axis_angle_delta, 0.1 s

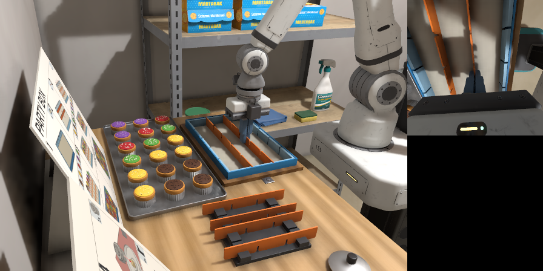R 409 -59 802, 0 0 -100, -99 -10 0, 1. Base. Camera 760 723 1250, -25 -85 -46, -96 27 2

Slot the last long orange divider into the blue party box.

position: 0.0 0.0 0.0; rotation: 0.99 -0.10 0.02 0.1; gripper: 1.2
